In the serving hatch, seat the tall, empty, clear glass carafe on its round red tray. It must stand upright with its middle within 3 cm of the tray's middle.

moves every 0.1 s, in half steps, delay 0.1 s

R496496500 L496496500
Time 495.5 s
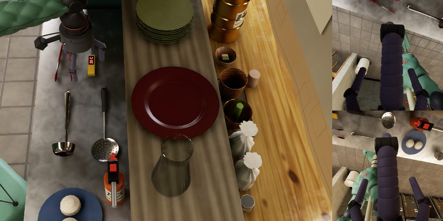C557 R455727431500600500577500436102e376682397 L394747518500600500577500436102e309690496

hold
R500500502502502498500
R506504504504506496500
R514510505506512494500 L496498498
R520516507509518491500
R529522510511522487500
R537526512515528485500
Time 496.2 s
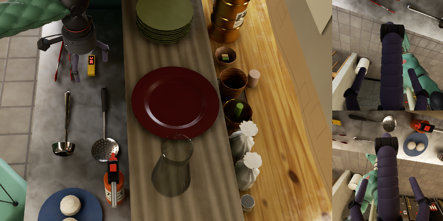C557 R459730432504600504571500430102e376682396 L394747518500600500577500436102e309690496

R543530513519534483500
R549532513523538482500
R555534512527544480500
R561532510529548480500
R563532508533552478500
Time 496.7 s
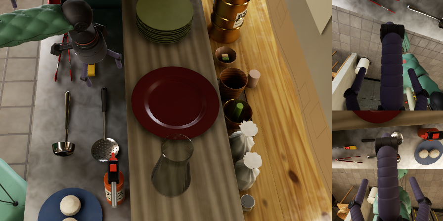C557 R470738435519597516549505413102e376683394 L394747518500600500577500436102e309690496

R566530501537556477500
R568526495541560477500
R567522487543564479500
R567520479547566479500
R566516469549566477500
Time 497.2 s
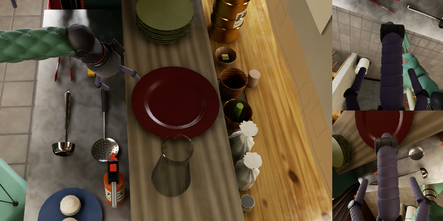C557 R484744435541587528514524404102e375683392 L394747518500600500577500436102e309690496

R563512460551566477500
R557506450551566477500
R552502440551566477500
R546500433551564477500
R537498425551560477500
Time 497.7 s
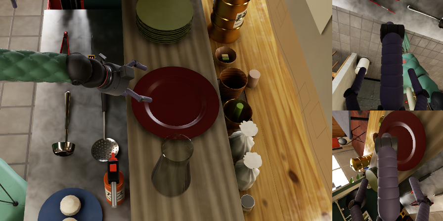C557 R499748425571565528473562426102e373685389 L394747518500600500577500436102e309690496

R529496420549558477500
R520494414545554477500
R512492415543550477500e499496490
R506492415538546475500e501500492
R501492420535540478500
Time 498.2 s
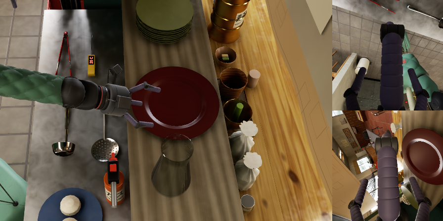C557 R505747408589543514463587468102e372685387 L394747518500600500577500436102e309690496

R495492426531536478500
R492490434527530482500
R490492445521526485500
R491490455517520487500
R490494467511516489500
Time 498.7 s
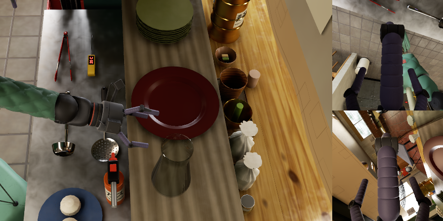C557 R505746394596529500471596494102e371686386 L394747518500600500577500436102e309690496

R493494478508510493500
R493496488
R496496496
hold
hold
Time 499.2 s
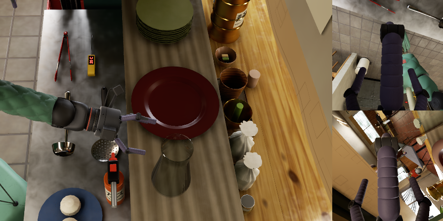C557 R504746389597525494475597502102e370686385 L394747518500600500577500436102e309690496

hold
hold
R494492500
hold
hold
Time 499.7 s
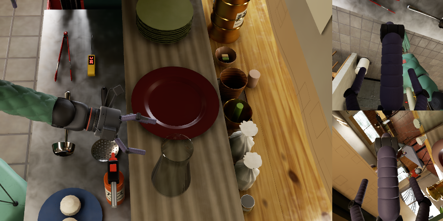C557 R504746389597525494475597501102e370686385 L394747518500600500577500436102e309690496

hold
hold
R503510492
R511526485
R528548476500500498500
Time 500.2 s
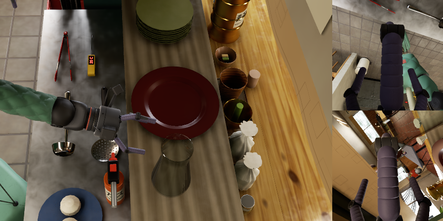C557 R504746389597525494475597502102e370686385 L394747518500600500577500436102e309690496

R542562471
R556562470
R562550476
R563532482
R559516490
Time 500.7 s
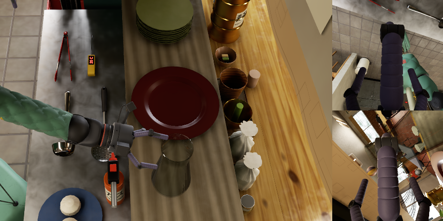C557 R516760383597524494476597501102e385696384 L394747517500600500577500436102e309690496

R552504492
R544498495
R532496498
R520494499500500500469
R510496499
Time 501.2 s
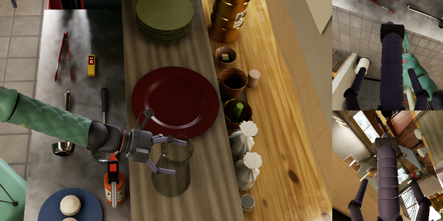C557 R527761382597524494476597501102e393702385 L394747518500600500577500436102e309690496

R504496500
hold
hold
hold
R498494500500500498500
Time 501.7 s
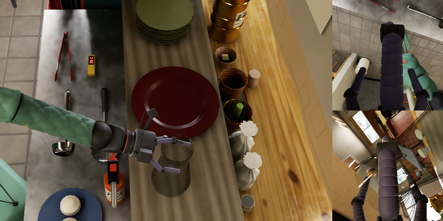C557 R528762382597524494476597501092e393702385 L394747518500600500577500436102e309690496

hold
hold
hold
R496482498
R496468498
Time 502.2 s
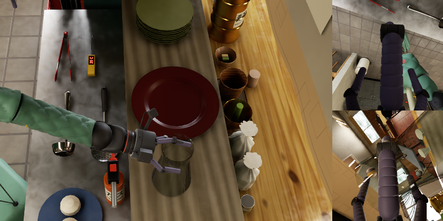C557 R529762382597524494476597501092e393702385 L394747518500600500577500436102e309690496

R496444498
R496428500
R496428500
R496440500
R496460500
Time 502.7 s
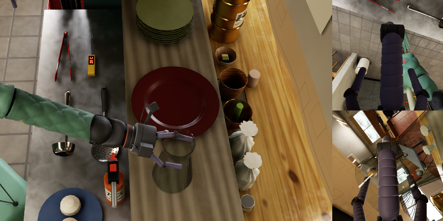C557 R529752382597524494476597501092e390698385 L394747518500600500577500436102e309690496

hold
hold
R496494498
L496496500
hold
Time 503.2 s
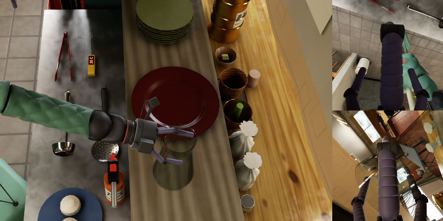C557 R529748382597524494476597501092e389697385 L394747518500600500577500436102e309690496

hold
R497494510
R498494528500498500500
R498494554500494500500
R499494580500490500500
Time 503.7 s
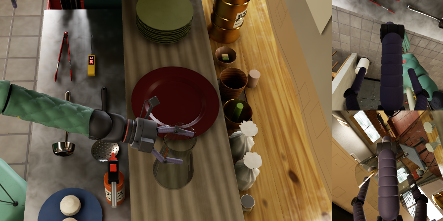C557 R529748384597524494476597501092e389697386 L394747518500600500577500436102e309690496

R501494604500486500500
R502494622500482500500
R503492632500478500500
R501492638500474500500
R501492638500474500500
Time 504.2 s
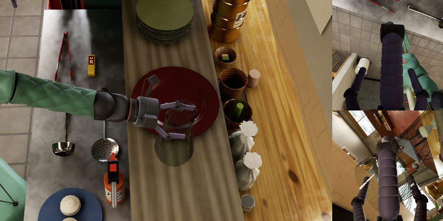C557 R530748406597524505476597499092e391698391 L394747518500600500577500436102e309690496

R501492638500474500500
R501492636500474500500
R501494636500474500500
R501500628500478498500
R500506616500482498500
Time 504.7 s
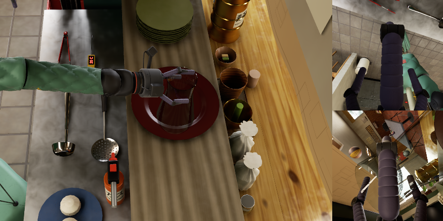C557 R531748437594524523476597494092e395700398 L394747518500600500577500436102e309690496

R499518596500488500500
R499528576500492500500
R498538552
R496544528
R495538510
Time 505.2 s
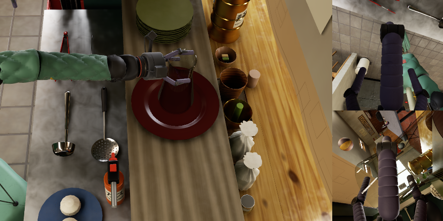C557 R532754457592524532477597492092e401706406 L394747518500600500577500436102e309690496

R494528500
R496514498
hold
hold
hold
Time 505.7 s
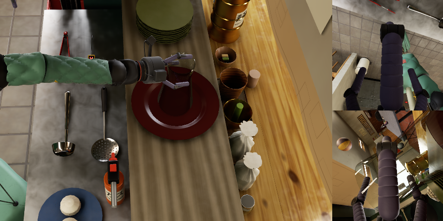C557 R532760459592524532477597492092e402709407 L394747518500600500577500436102e309690496

R496498500500500500510
hold
hold
hold
hold
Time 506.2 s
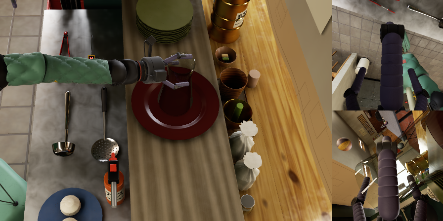C557 R532761459592524532477597492096e403709407 L394747518500600500577500436102e309690496

hold
R494496498
R484496495
R471496490
R449494483
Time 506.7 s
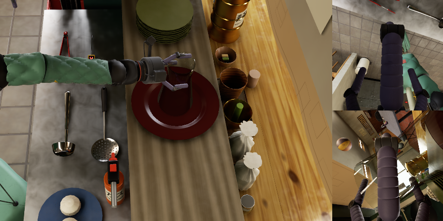C557 R532761459592524532477597492102e402709407 L394747518500600500577500436102e309690496

R428492475
R408484468
R393476463
R393460463
R401446467
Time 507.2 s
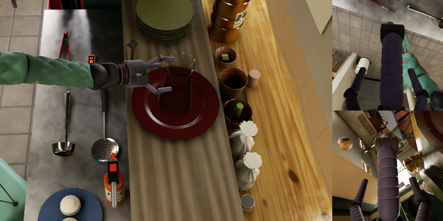C557 R516759453592524532478597492102e392699401 L394747518500600500577500436102e309690496

R424440475
R445444482
R467462490
hold
hold
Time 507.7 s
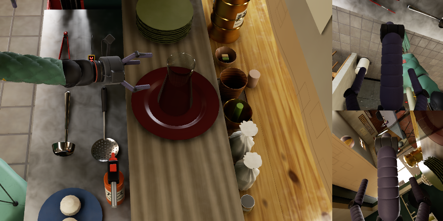C557 R501749448592524532478597492102e377689394 L394747518500600500577500436102e309690496

hold
hold
hold
hold
hold
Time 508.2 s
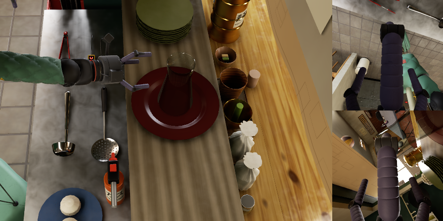C557 R500748448592524532477597492102e377689394 L394747518500600500577500436102e309690496

hold
hold
hold
hold
hold
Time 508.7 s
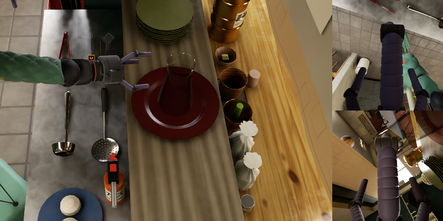C557 R500748448592524532477597492102e377689394 L394747518500600500577500436102e309690496

hold
hold
hold
hold
hold
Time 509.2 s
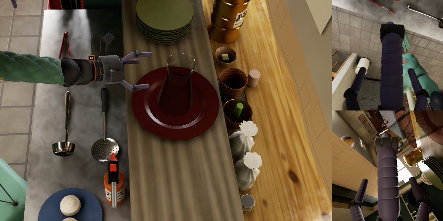C557 R500748448592524532477597492102e377689394 L394747518500600500577500436102e309690496

done
